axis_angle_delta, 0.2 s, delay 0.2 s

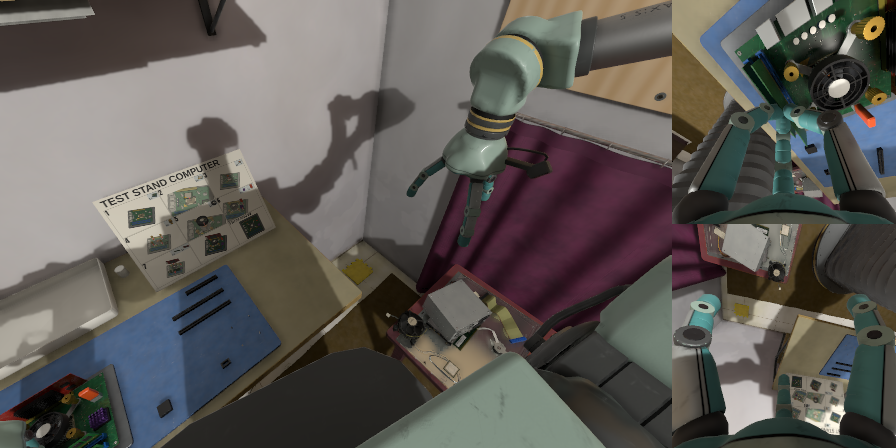R 340 -395 1145, 0 0 -100, 0 100 0, 142, tips 0 -82 147, 71 41 147, -71 41 147. L 330 397 874, -3 -4 -100, 96 27 -4, 0, tips 0 8 146, 5 -4 146, -5 -4 146. Base. Camera 97 -35 1477, 63 -30 -71, -43 -90 0

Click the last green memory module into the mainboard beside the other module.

right position: 0.0 0.0 0.0
left position: 0.1 0.3 -0.3; rotation: -0.93 0.36 0.03 9.4; gripper: 3.2; thumb: 0.0 -2.5 -1.7; index: -3.0 1.8 -2.8; middle: 2.8 1.8 -2.6
base: 0.0 0.0 0.0
